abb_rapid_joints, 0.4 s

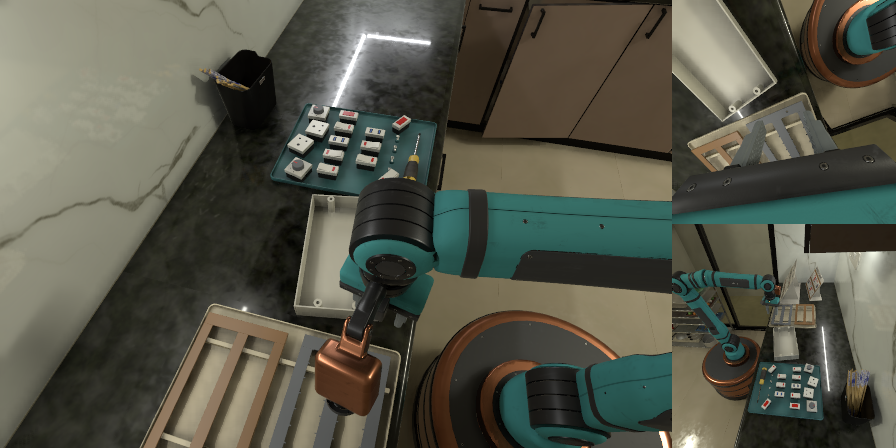R joints 7 -17 114 -1 83 -74, 473 -56 158, 0 -1 -100, -92 39 0, 53. Base. Camera 513 157 692, 6 -57 -82, -100 -6 -3
MoveAbsJ [7.2,-17.4,114.5,-0.9,82.9,-73.9], vmax, fine, tool0;
g_MoveTo 52.9;
Set_base [0.0,0.0,0.0];

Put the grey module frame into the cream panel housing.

MoveAbsJ [-7.0,-11.3,111.8,-0.3,79.6,-70.4], vmax, fine, tool0;
Set_base [-0.1,-0.1,0.0];
